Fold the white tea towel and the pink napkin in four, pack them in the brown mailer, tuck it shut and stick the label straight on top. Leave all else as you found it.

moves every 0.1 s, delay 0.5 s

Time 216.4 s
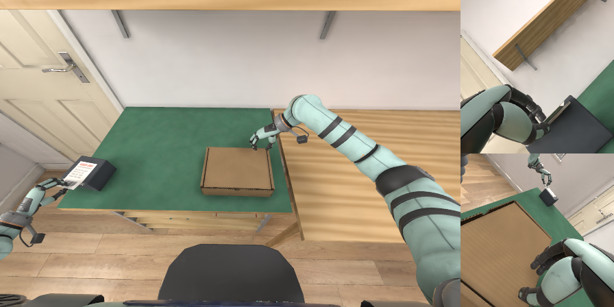C553 R527616347500600500400500509030t513518604i518560605m503561605e597582292 L350629313515564575488576437000t514467604i518453602m503454600e362556242

Lt500494498
hold
hold
L502486503
L503474507
L504470510
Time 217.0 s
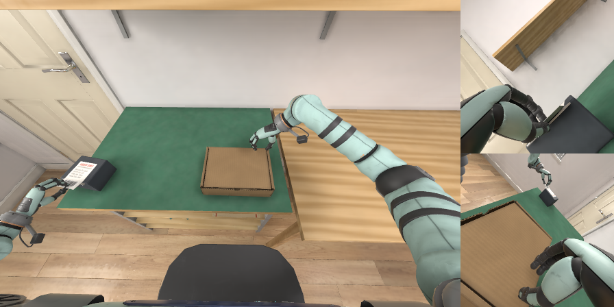C553 R527616347500600500400500509030t513518604i518560605m503561605e597582292 L350629313515564575488577437000t514465604i518454602m504454600e362556242

L504470511
L503471511
L503470511t501497499
L502469508501500500500
L502469503
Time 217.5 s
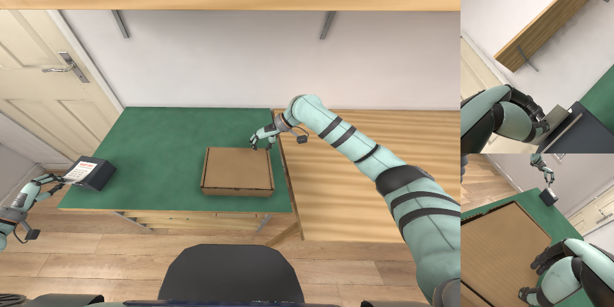C553 R527616347500600500400500509030t513518604i518560605m503561605e597582292 L351623315515565575488576437000t514464604i518454602m504454600e363551242

L501472499
L501477497
L501486497
hold
hold
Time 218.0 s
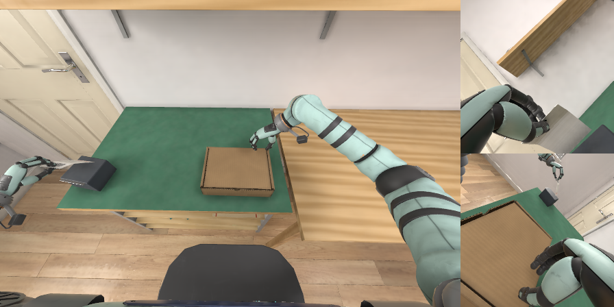C553 R527616347500600499400500509030t513518604i518560605m503561605e597582292 L352607321514564575488577437000t514464604i518454602m504455600e364538242

hold
L516497509
L532496520500499500500
L540494525
L543494526500499500500
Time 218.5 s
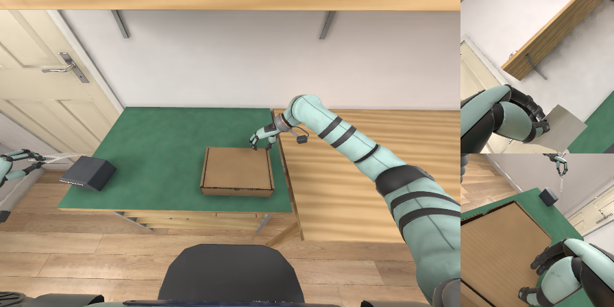C553 R527616347500600499400500509030t513518604i518560605m503561605e596582292 L352599321514564575488577437000t514464604i518454602m504455600e366530241

L545495525500498500500
L546495522
L547496518500499500500
L550497515500499500500
L551497510500498500500
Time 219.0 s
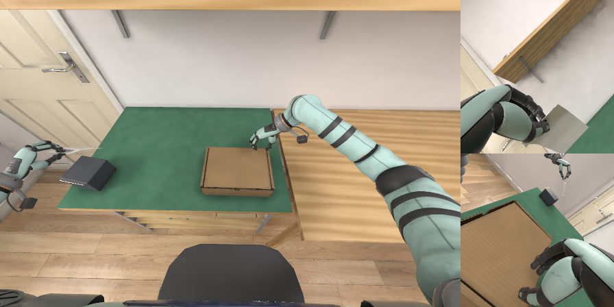C553 R527616347500600500400500509030t513518604i518560605m503561605e596582292 L365599330513564576489577437000t514464604i518454602m504455600e366530241

L552498506
L552499504500499500500
L552499504500499500500e500528519
L552499504500499500500e502531523
L552500503500499500500e505533527
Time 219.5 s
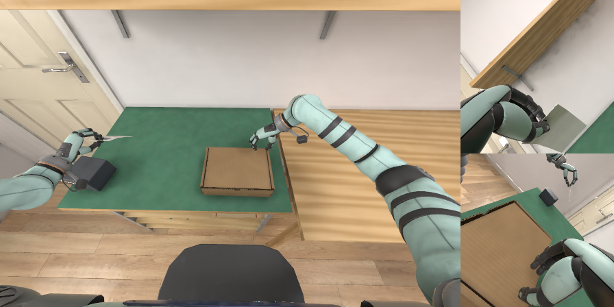C553 R527616347500600500400500509030t513518604i518560605m503561605e596582292 L391598341511564576491577436000t514464604i518454602m504455600e365535244

L552500501501499501500e509538529
L552500500501499501500
L552501497500499500500
L552502495500499500500
L551502493500499500500
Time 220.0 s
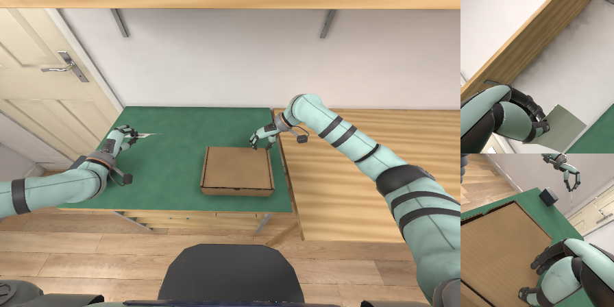C553 R527616346500600500400500509030t513518604i518560605m503561605e596582292 L419598344509564576493576436000t514464604i518454602m504455600e364548253

L551503492500499500500
L551503491500499500500
L551503490
L551503490500499500500
L550503490
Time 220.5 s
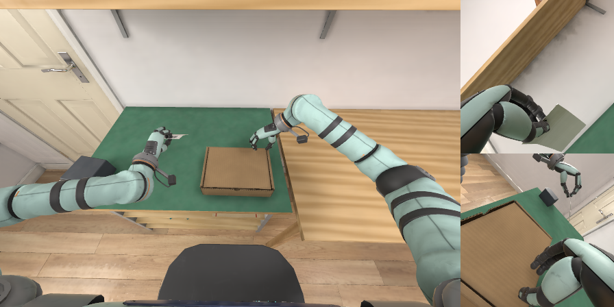C553 R527616346500600500400500509030t513518604i518560605m503561605e596582292 L448599343507564576495577436000t514464604i518454602m504455600e373571269

L550503490500499500500
L550503490
L547503490501499500500e550518506
L541502491
L530501493500500500500
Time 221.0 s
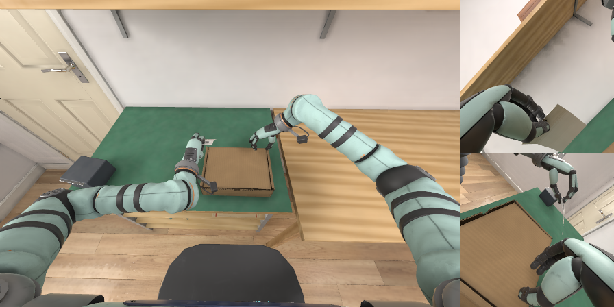C553 R527616346500600500400500509030t513518604i518560605m503561605e596582292 L476602338505564576497576436000t514464604i518454602m504455599e395594282

L520500495
L509500497
L502499499
L499498499
hold
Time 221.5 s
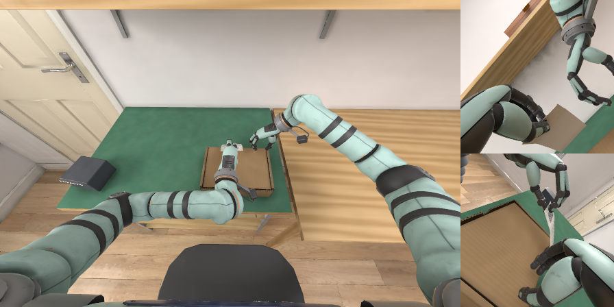C553 R527616346500600500400500509030t513518604i518560605m503561605e596582292 L500604334503564577498577436000t514464604i518454602m504455599e423607286

hold
hold
L499499499
L498499499
hold
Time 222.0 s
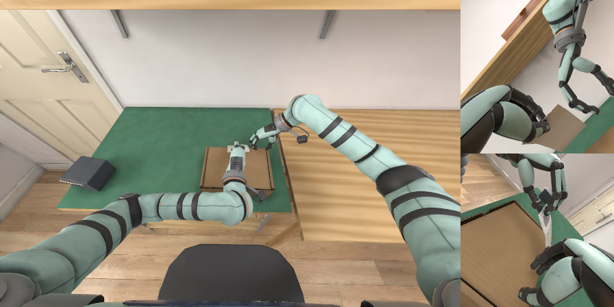C553 R527616346500600500400500509030t513518604i518560605m503561605e596582292 L504605333503564577497577436000t514464604i518454602m504455599e429609285

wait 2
L499506494500501501500
L499513489500503502500
L499515488500503502500
L499515489500503501500
L499516490
L499517490
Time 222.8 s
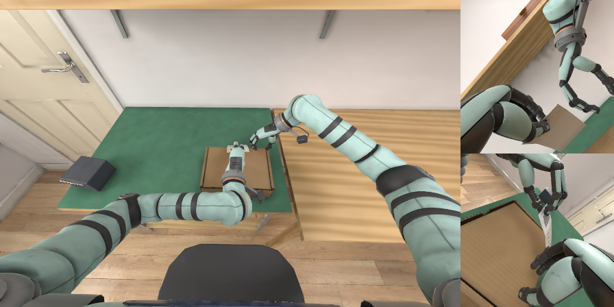C553 R527616346500600500400500509030t513518604i518560605m503561605e596582292 L504605333503564577497577436000t514464604i518454602m504455599e428609285

L499516490
L499515490e499503496
L499516491
L499515493
L500508495
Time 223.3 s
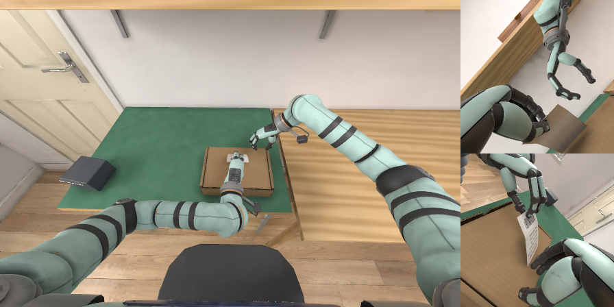C553 R527616346500600500400500509030t513518604i518560605m503561605e596582292 L504614328505564577492577436000t514464604i518454602m504455599e425611282

hold
L499499499
hold
R497500499
R485503499
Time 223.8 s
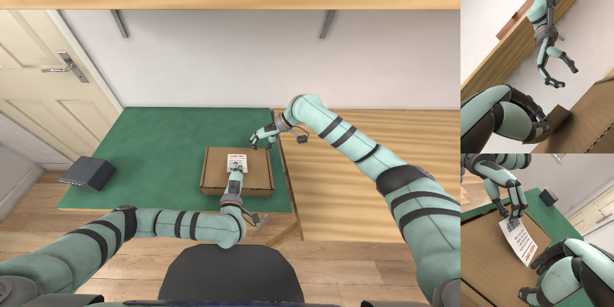C553 R527616346500600500400500509030t513518604i518560605m503561605e596582292 L504623324505564577492577436000t514464604i518454602m504455599e425614278

R472507498
R465510498
R463511498501500500500
R465513498
R470515498501500500500
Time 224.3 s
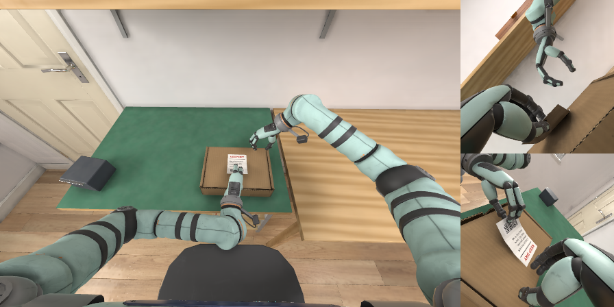C553 R527616346500600499400500509030t513518604i518560605m503561605e596582292 L504624323505564576492577436000t514464604i518454602m504455599e425614278

R482516498
R494515498
R500509499
R501503499
Rt500501500
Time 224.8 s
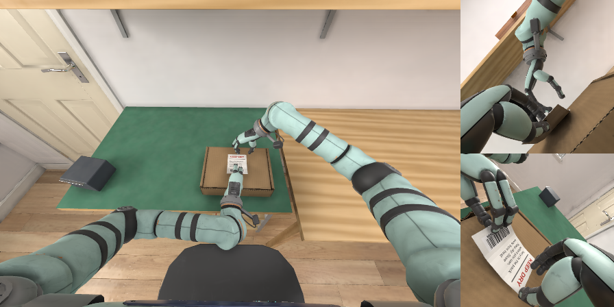C553 R509623346500600500400500509030t513518604i518560605m503561605e584587296 L504624323505564576492577436000t514464604i518454602m504455599e425614278

hold
Ri500501500 Lt500497499
Lt500499500i500501500
Rt500501501 Lt500501500i500499500m500499500
Lt500501500i500498500m500498500
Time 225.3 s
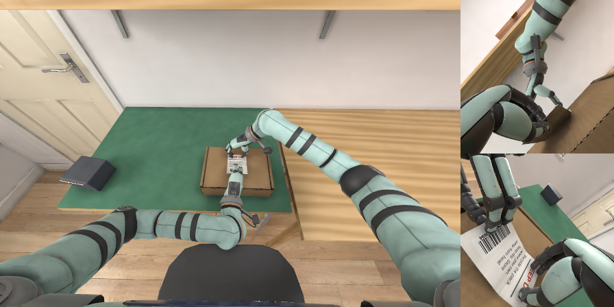C553 R504628346500600500400500509030t513518604i518560605m503561605e580589297 L504624324505564576492577436000t514464604i518454602m504455599e425614278

Rm500500501 Lt500502500i500497500m500497500
Lt500503500m500497501
Lt500503500
Lt500503500i500501500m500501500
Rt499501500 Li500502500m500502500
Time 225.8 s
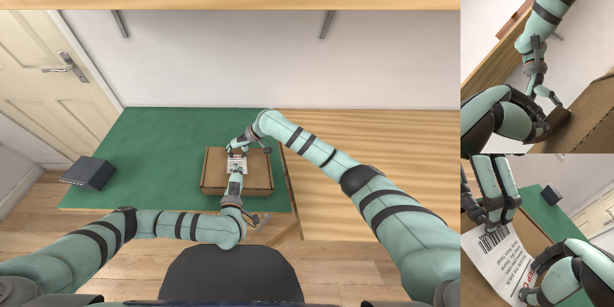C553 R504628346500600500400500509030t513518604i518560605m503561605e580589297 L504624324505564576492577436000t514465604i518454602m504455599e425614278

Li500503500m500503500
Rm500501500 Li500502500m500502500
L500498498
Rt499501499
L500499497
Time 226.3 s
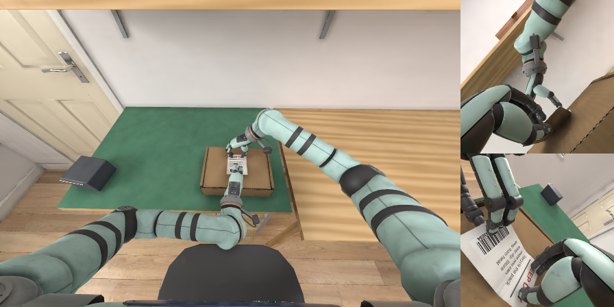C553 R504628346500600500400500509030t513518605i518561605m503560605e580589297 L504624324505564576492577436004t514468604i518451602m504452600e425614278

L499499496t500500499
L499498493
L499498488
Rt499501500 L499499477t500503500i500498501m500498501
L499500469500499500500t499505501i500495502m500494503
Rt500503500i500499500m500500501 L499502465500497499500t499505501i500493502m500493504
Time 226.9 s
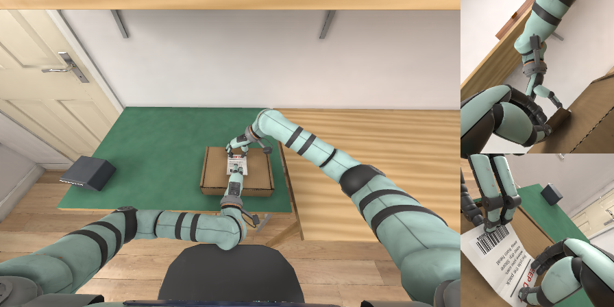C553 R504628346500600500400500509030t513518604i518561605m503561605e580589297 L504624323505564576492577436003t514470604i518454602m504455600e425614278

Rt500508499i500496500m500498500 L499507465500496498500t499504501m499494504e506515468
Rt501512498i500493499m500497500 L500518476500497498500i499496501m499496502e504508480
Rm500496499 L500527490e502502493
Rt500504499i500496499m500498499 L500525502500499500500e501499504
Rt499491502i500505501m500502501 L500517509
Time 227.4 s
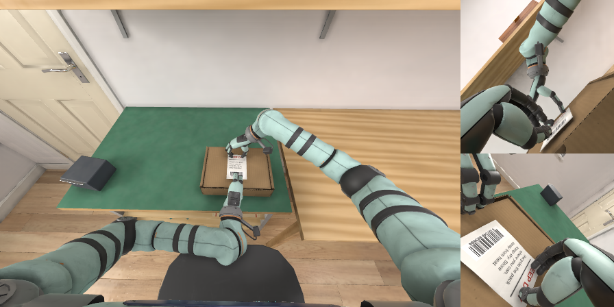C553 R504628346500600500400500509030t513518604i517561605m503561605e580590297 L503624314505564576493576436007t514472603i518452603m504453601e425618270

Ri500507502 L500507507
Rt499490502i500508502m500504502
Rt499490501i500507501 Lm500499501
Rt499491501i501507501m500503501 L500500501
Lm501498501
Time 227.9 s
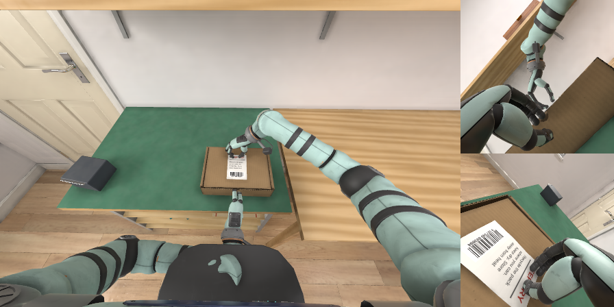C553 R504628346500600500400499509016t514528602i517555604m503558604e580590297 L503634304503564577497577436017t513475604i517446605m503446605e427622262

R500503498t500494500i501506500
R500503488t500495500i500505500
R500503476
R500503471 Lm500498501
R500503470499500499500i500499500e510509488
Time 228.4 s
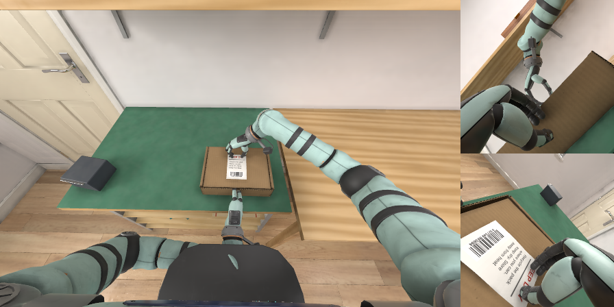C553 R504628347500600501400500509029t513519604i518560605m503560605e580590297 L503636306502564577498577436017t513476604i517446605m503446605e427622264

R500503469t501501501
R500503471t502503500i500497500 Lm499498501
R499503475m501501501
R499503479t501503500i500497500
R500502487t502503500
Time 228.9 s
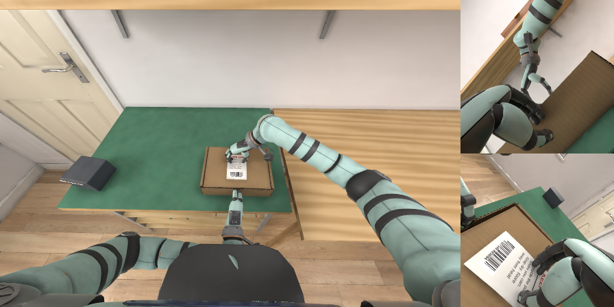C553 R504628339500600501400499509037t512514604i517565605m503562605e584591294 L503636306503564577497577436017t513476604i517446605m504446605e427622263

Ri501498500
R500502498
Rt501502500 Lm500498500
R500499498 L497497499
R502485498i499500500m500501501 L491489491
